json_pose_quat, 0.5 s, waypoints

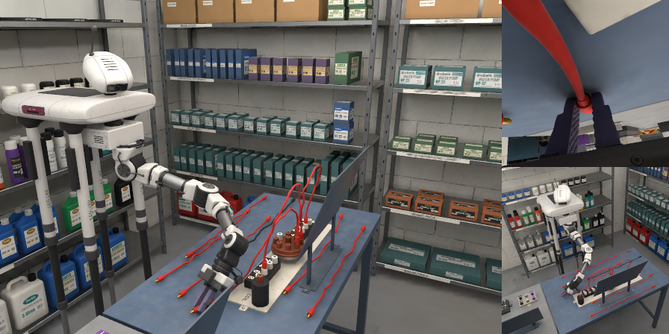R 809 -342 16, -23 -68 -70, 95 -32 0, 15. Base. Camera 1472 -1234 835, -45 84 -31, 88 47 -1
{"arm": {"position": [0.809, -0.342, 0.016], "rotation": [0.226, 0.749, 0.538, -0.315], "gripper": 0.015}, "base": [0.000, 0.000, 0.000]}

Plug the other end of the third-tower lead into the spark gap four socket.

{"arm": {"position": [0.749, -0.303, 0.180], "rotation": [0.139, 0.839, 0.476, -0.225], "gripper": 0.000}}
